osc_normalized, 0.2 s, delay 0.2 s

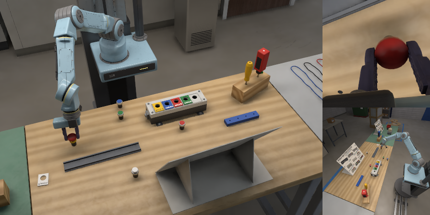R 658 -297 75, 34 -5 -94, -13 -99 1, 36. Base. Camera 1671 -256 1170, -67 22 -70, 33 95 -2

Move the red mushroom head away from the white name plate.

[-0.020, 0.062, -0.076, -0.010, -0.003, 0.020, 1.00, 0.000, 0.000, 0.000]
